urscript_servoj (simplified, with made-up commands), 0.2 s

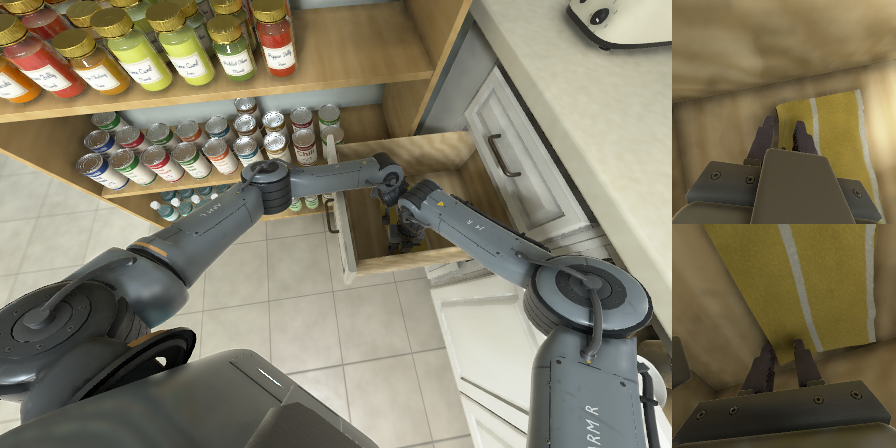R joints 86 1 -122 70 -66 12 -49, 480 -44 479, -13 -9 -99, 49 -87 1, 30. L joints 62 11 -79 59 -60 -51 137, 643 93 482, 46 19 -87, 31 -95 -4, 30. Torso joints 341. Base. Head 31 69. Camera 208 29 1208, 31 19 -93, 52 -85 0
right: servoj([1.5035, 0.0256, -2.1206, 1.2197, -1.1520, 0.2071, -0.8571])
right: rq_move(173)
left: servoj([1.0840, 0.1919, -1.3738, 1.0256, -1.0433, -0.8956, 2.3936])
left: rq_move(173)
set_torso([0.341])
set_base([0.000, 0.000, 0.0000])
set_head([0.5480, 1.2013])

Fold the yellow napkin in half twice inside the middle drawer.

right: servoj([1.5138, 0.0442, -2.0896, 1.2437, -1.1538, 0.2359, -0.8556])
left: servoj([1.0994, 0.1680, -1.3145, 0.9760, -1.1856, -0.8893, 2.4068])
set_base([0.000, 0.000, 0.0001])
